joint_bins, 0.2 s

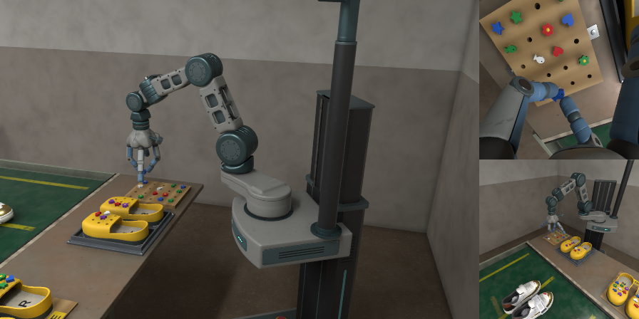R joints 67 -29 19 105 0 56 -29, 426 -381 93, 0 0 -100, 99 -14 0, 10, tips 0 -15 157, 117 0 144, 0 14 157, -120 0 142. Torso joints 536. Base. Camera 451 1114 722, -24 -90 -37, -97 25 2

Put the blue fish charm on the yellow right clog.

109 125 126 131 126 128 178 12 128 128 128 128 128 128 128 128 128 128 128 128 128 128 128 128
